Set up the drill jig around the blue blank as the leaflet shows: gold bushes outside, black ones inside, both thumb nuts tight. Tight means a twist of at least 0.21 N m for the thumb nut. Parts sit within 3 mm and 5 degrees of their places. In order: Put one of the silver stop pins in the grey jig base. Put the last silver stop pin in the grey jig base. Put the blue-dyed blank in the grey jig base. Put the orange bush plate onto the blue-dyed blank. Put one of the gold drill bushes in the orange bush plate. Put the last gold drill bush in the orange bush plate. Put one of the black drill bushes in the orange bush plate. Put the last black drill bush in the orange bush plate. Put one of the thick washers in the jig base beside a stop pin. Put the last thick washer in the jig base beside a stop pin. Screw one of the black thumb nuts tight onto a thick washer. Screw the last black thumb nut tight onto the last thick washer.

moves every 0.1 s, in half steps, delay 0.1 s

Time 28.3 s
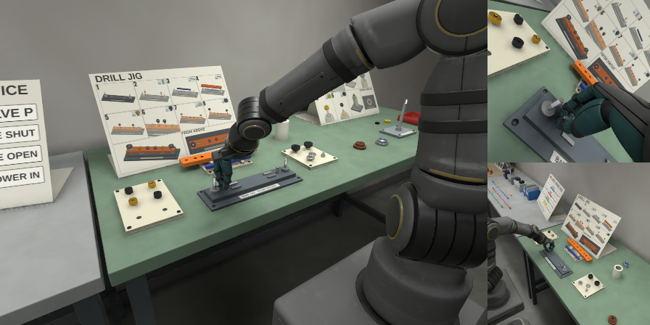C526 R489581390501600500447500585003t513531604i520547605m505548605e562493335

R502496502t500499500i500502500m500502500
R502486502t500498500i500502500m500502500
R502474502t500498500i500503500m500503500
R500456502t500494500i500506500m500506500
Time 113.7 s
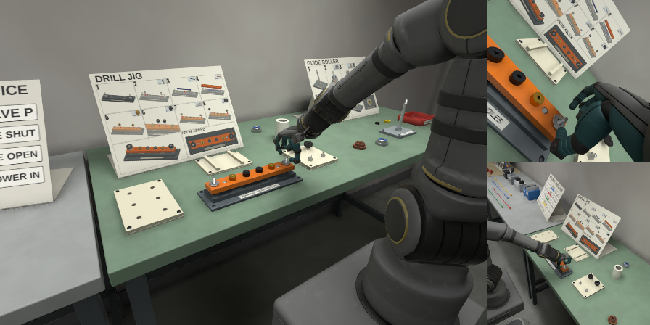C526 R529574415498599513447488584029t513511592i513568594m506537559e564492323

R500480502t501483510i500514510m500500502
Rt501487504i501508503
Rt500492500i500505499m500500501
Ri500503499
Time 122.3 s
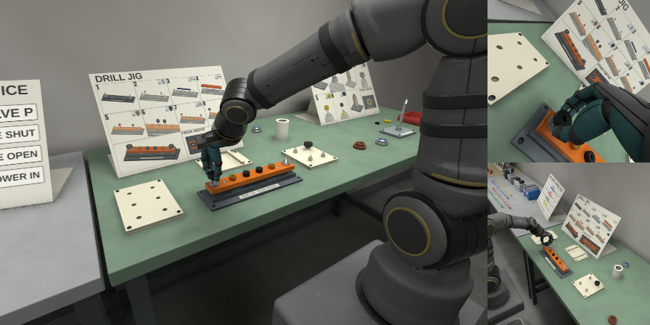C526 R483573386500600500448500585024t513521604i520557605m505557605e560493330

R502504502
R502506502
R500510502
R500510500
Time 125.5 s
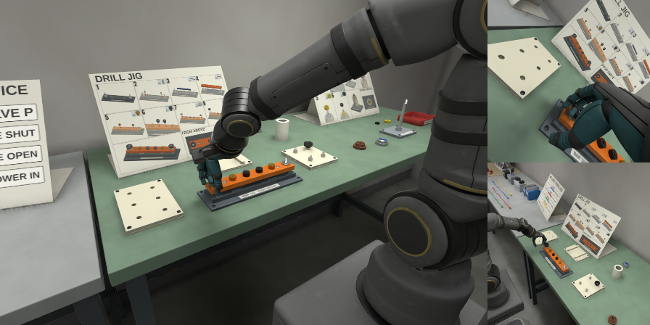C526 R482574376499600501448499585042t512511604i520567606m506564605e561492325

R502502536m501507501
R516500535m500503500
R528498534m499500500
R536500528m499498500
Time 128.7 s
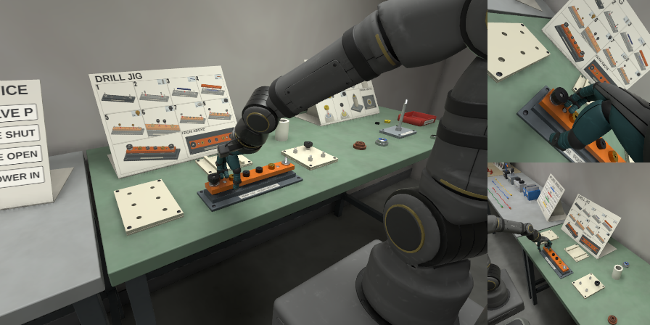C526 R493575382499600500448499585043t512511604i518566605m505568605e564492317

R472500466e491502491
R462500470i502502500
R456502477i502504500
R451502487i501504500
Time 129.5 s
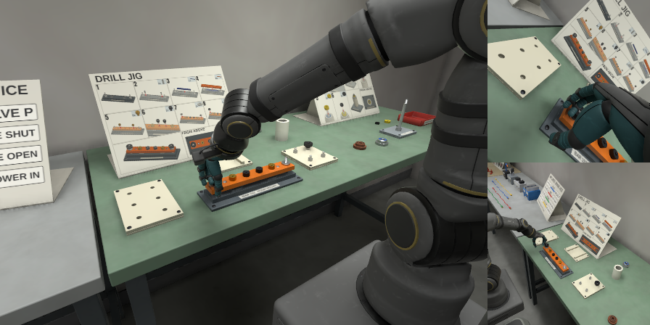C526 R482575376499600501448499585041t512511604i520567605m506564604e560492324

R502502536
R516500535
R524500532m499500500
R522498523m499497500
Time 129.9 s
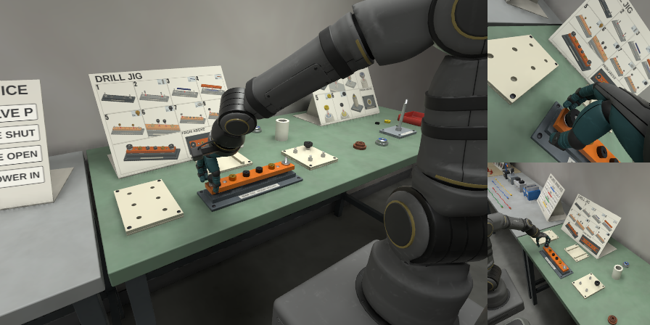C526 R482575381499600500448500585047t512511604i520567605m507574606e560492327

Rm498496500
Rm499495499
Rm499495499
Ri500498500m499495499
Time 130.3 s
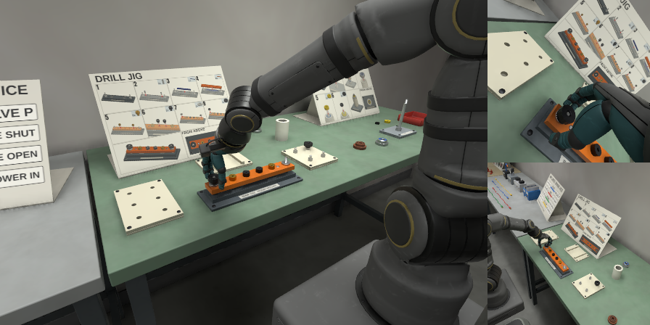C526 R484575384499600500447500585046t512511604i520569605m506571605e560492326

R504500502
R516500505m500495499
R531500510i499497500
R541500507m500495500
R540498501i498494500m500497500
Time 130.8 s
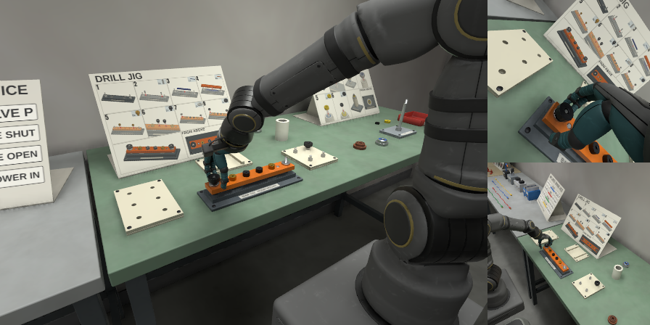C526 R487575385499600500447499585046t512511604i521572605m505567605e561492323

R533498490i498492499m500501500
R523498478i499491499
R510500471i500493499m500502500
R498500466i500495500
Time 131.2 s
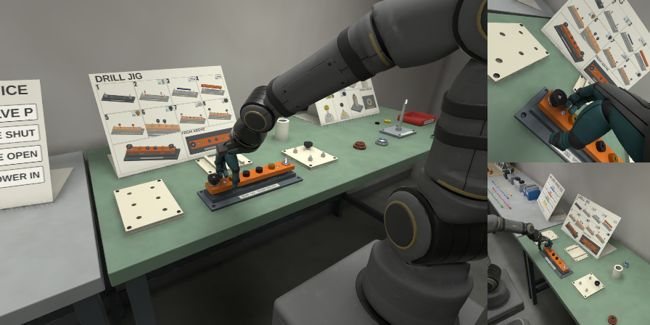C526 R492575383499600500448499585043t512511604i519566605m505566605e562493316

R484500465
R472500466i501500501
R462502472i502503501
R459502481i502504501
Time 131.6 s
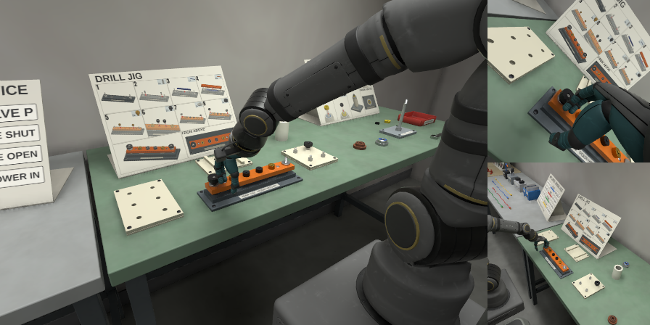C526 R490575377499600500448499586041t512511604i519562605m504566605e562493314

R453504487i501504500m501503501
R454506499m503507502
R463506513i500502500m502510503
R476506524m503512503
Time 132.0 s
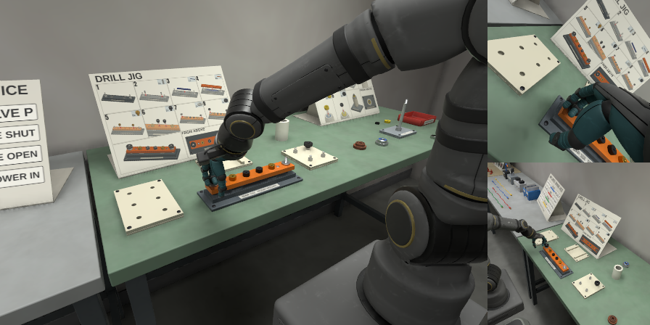C526 R483575375499600501448499585040t512511604i520567605m505561604e560493320

R490502533m501511502
R504500536m501507501
R517500537m500503500
R528500534m499500500
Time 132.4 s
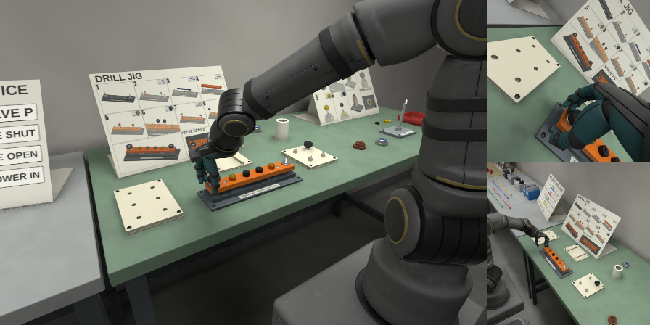C526 R482575380500600500447500585047t512511604i520568606m507573606e560492327

R536500528m499498499
R542500521m498496499
R543500511m499495499
R542500503i498495499
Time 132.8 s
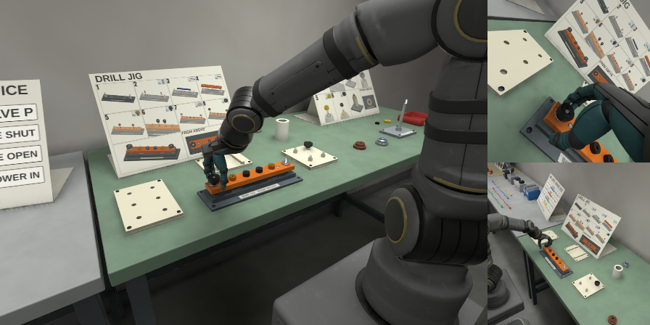C526 R487575384499600500447500585048t512511604i522573606m506571605e560492322

R533498490i498492499m500497500
R523498478i498491499
R508498471i499492500e503506460
R496500468i500495500e500506468
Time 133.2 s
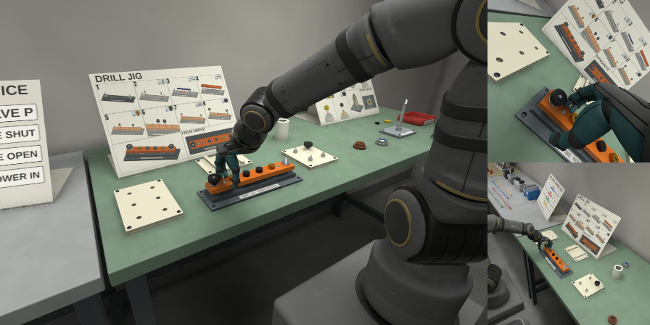C526 R493575383499600500448499585044t512511604i519567605m505568605e561493315

R484500467e494504476
R472500466
R462500470i502502501
R456502479i502504501
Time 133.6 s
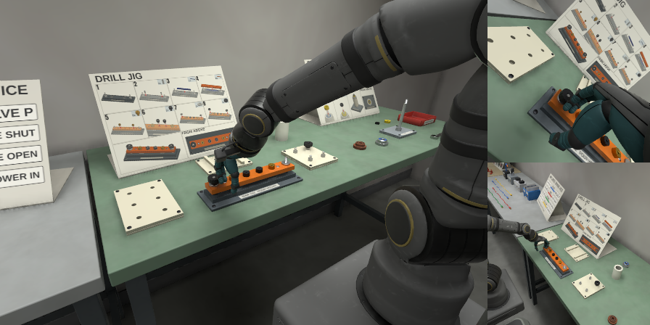C526 R490575377499600500448499586040t512511604i518562604m504566605e560494311

R453504487i502504500
R454504499i501503500m502507501
R465506512m502511502
R478504524m502512502
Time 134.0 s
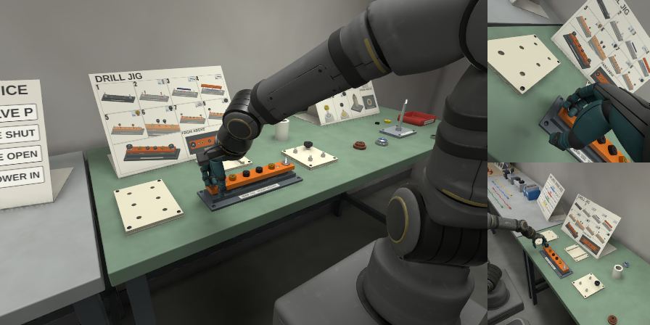C526 R483575375500600501448499585040t512511604i520566605m505561604e557493315

R492502533m501511502
R502500536m500508501
R517500537m499504501
R526500534m499501500
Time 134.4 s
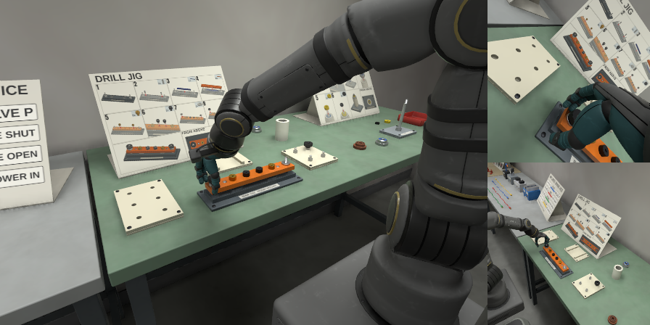C526 R482575380500600500448500585046t512511604i520567605m507574606e556493320

R536500528m499498500
R542500521m499495499
R543500511i499499500m499494499
R542500503i497495500
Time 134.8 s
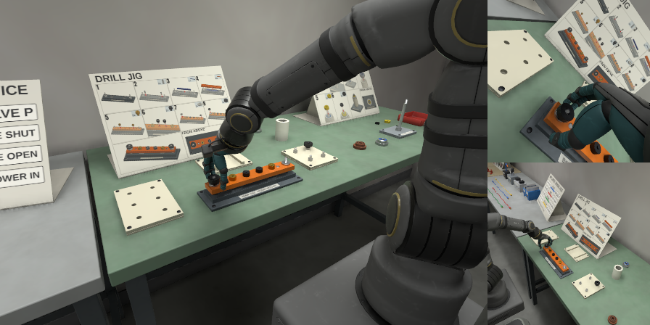C526 R487575384499600500447499585048t512511604i522573605m506571606e558493319

R533500490i497492500
R523498480i498491500
R510498471i499492499
R498498468
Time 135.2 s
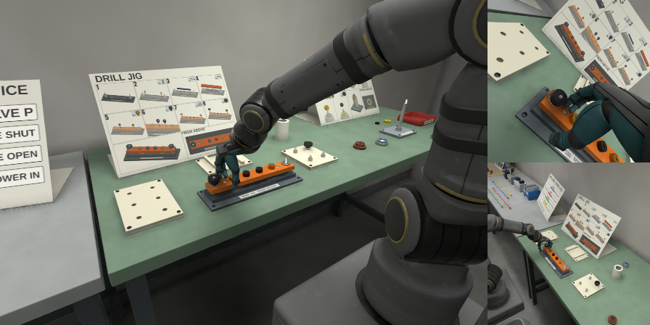C526 R492575383499600500448499585044t512511604i518568605m505568605e560493313

R486500465i501497500
R474500468i501500500
R462500470i502503501
R456500477i502504501
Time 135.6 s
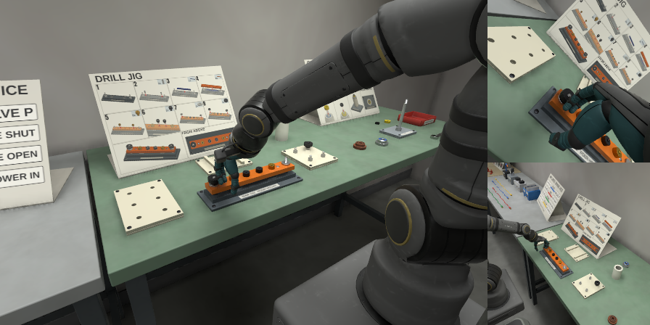C526 R490575377499600500448499585041t512511604i519562605m504567605e559494310

R451502485i501504501
R450504495m503505502
R461506513i500502500m502508503
R476504526m503510502
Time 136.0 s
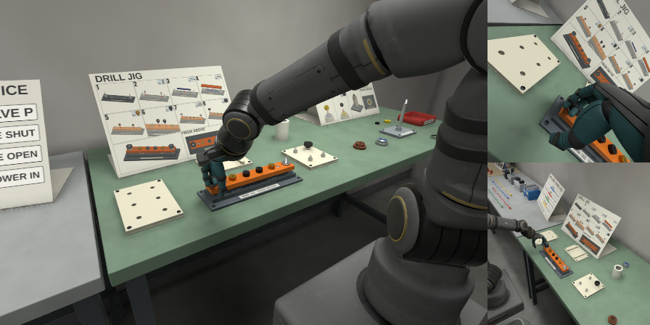C526 R483575375499600501448499585041t512511604i520567606m505562604e556494313

R492502535m502508501
R505500538
R519500537m500501500
R526500534500498500500m499499500
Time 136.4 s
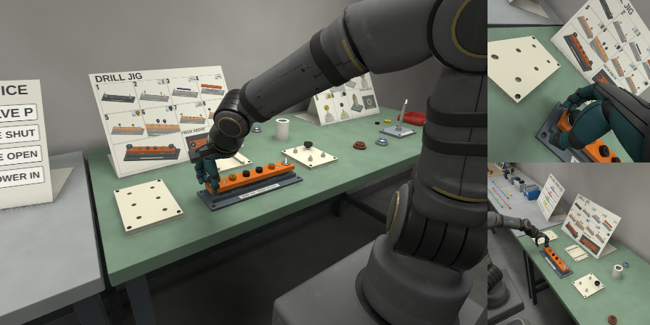C526 R481576380500600500448500585046t512511604i520568606m508572606e555493318

R522498525502488502500m499497500
R511498517504476502500m498496500
R503500510506468502500m499496499
R499500510506464504500m499496499
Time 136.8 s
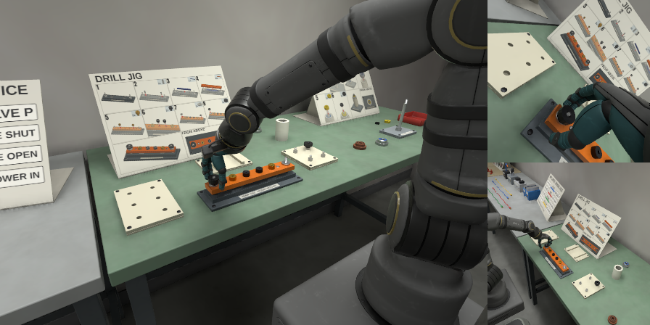C526 R484575384499600502438498579045t512511604i520568606m506570606e558493322

R497500508508464503500
R497498508508464503500m500499500
R497498508508464503500
R497500508506466504500
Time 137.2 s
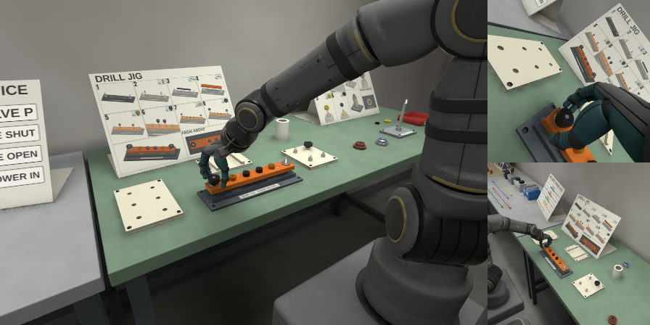C526 R484575385496600505425494566044t512511604i520568606m506567605e561492325

R499500508506476502500
hold
R500500502502494500500
hold
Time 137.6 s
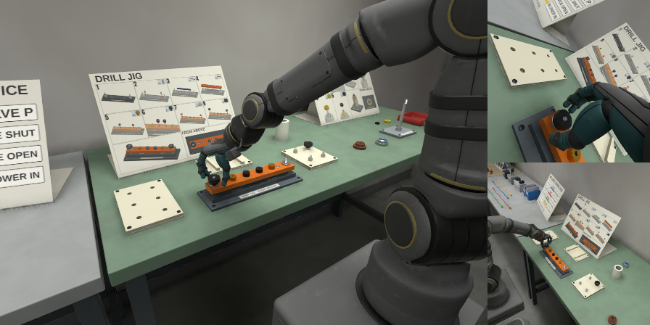C526 R483575386494600508417491555044t512511604i520568606m506567605e561492327

hold
R500500502
Rt500503500i500497500m500497500
Rt500505500i500495500m500495500
Ri500495500m500495500
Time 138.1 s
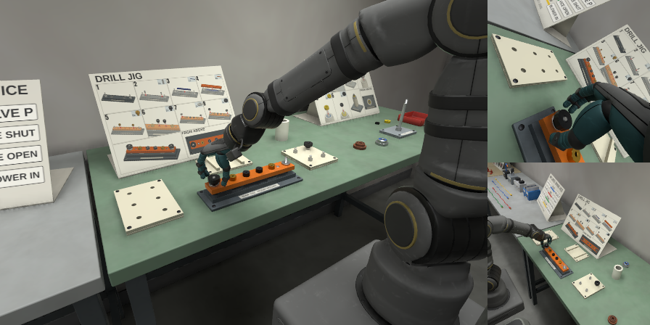C526 R483575386494600508417491554041t512512604i520566606m506566605e561492327

Rt500504500i500494500m500495500
Rt500504500i500494500m500495500
Rt500504500i500494500m500495500
Rt500504500i500494500m500495500
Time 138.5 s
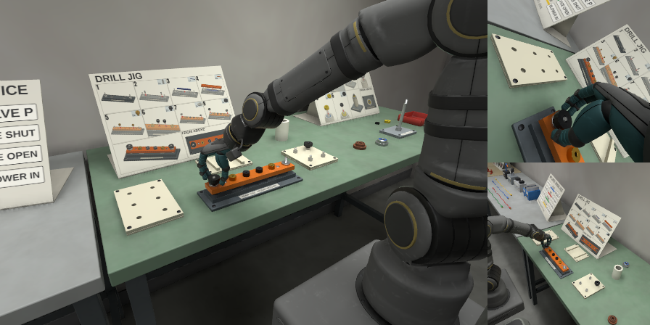C526 R483575386494600508417491554029t512518604i520559606m506559605e561492327

Rt500504500i500498500m500499500
Rt500504500
Rt501511498i499492498m499494498
Rt502522493i498485496m499487495
Rt504531487i497481493m499483493
hold
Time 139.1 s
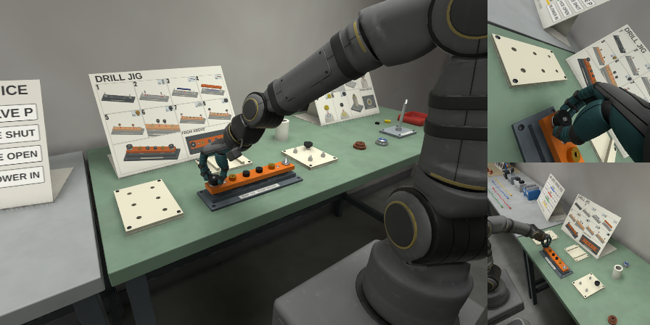C526 R483575386494600508416491554021t513522604i520556606m505556605e561492327

Rt504531487i497480493m499483493
R502498502500502500500
R502498502500512500500t504531486
R502500502498524500500
R500500500498532500500
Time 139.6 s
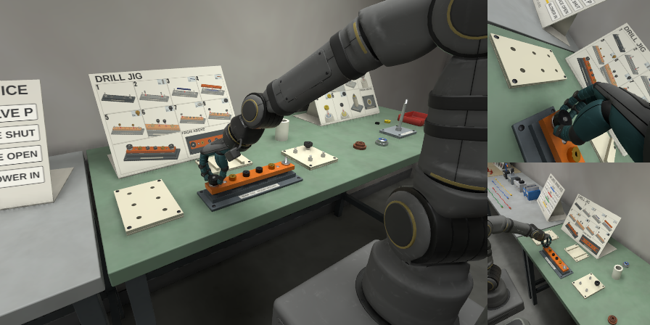C526 R483575386495600508421491561021t511523604i521555606m503556605e561492326

R500498502500536500500
R500498502500536502500
R502498502500536502500e480504475
R502498502500536500500
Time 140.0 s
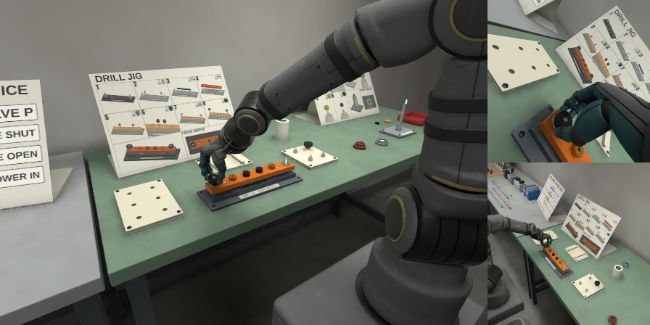C526 R483575386496600508433491574020t509522604i521555606m504556605e559492324

R502498502500536500500
R502498502500526500500
Rt510531487
hold
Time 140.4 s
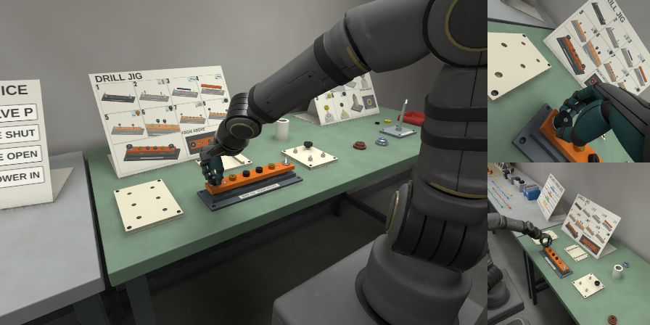C526 R483575386497600509445491583020t507522604i521554606m504556606e555493320

hold
R502498502500516500500
R502498502500530500500
R502498502500542500500t511531486
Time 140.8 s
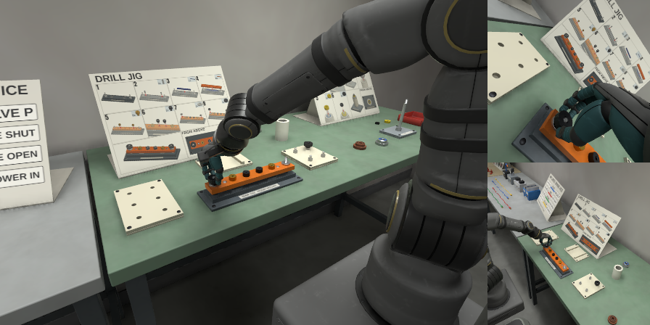C526 R483575386498600510451491587020t508522604i521554606m504556606e553494317

R502498502498542500500
R502498502498532500500
Rt512532486i496481492m501482492
R504498502
